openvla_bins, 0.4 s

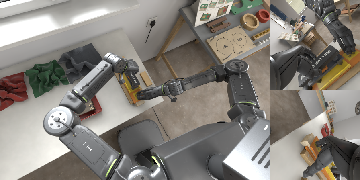R 66 26 858, -35 -8 93, -86 42 -29, 81, tips 12 -10 103, 18 91 103, 3 89 105, -11 90 102, -24 88 86. L -22 -90 776, -15 27 95, -90 37 -25, 28, tips 12 -19 104, 17 -60 105, 3 -59 105, -11 -58 102, -23 -56 92. Base. Camera 866, 15 -27 -95

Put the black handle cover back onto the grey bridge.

128 128 128 128 128 128 255 128 128 128 128 128 128 128 128 128 128 128 128 128 128 128 127 130 137 122 124 134 42 128 128 128 128 128 128 128 128 128 128 128 128 128 128 128 128 128 128
